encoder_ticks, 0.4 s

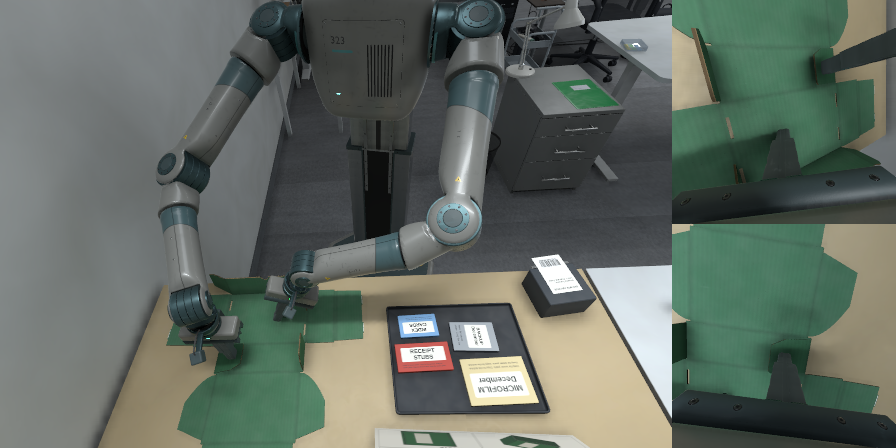R joints 59 25 -76 60 65 -76 19, 702 -235 30, 0 0 -100, 27 -96 0, 0. L joints 60 6 -99 77 61 -46 92, 569 -160 15, 12 -44 -89, 23 -86 45, 0. Torso joints 846. Base. Camera 924 197 883, -62 -25 -74, -28 96 -9
2718,2336,1185,2735,2791,1178,2263,0,2730,2119,921,2920,2746,1529,3099,0,846,0,0,2048

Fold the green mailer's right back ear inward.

2715,2330,1184,2721,2791,1185,2257,0,2718,2108,914,2888,2748,1538,3085,1,844,0,0,2048
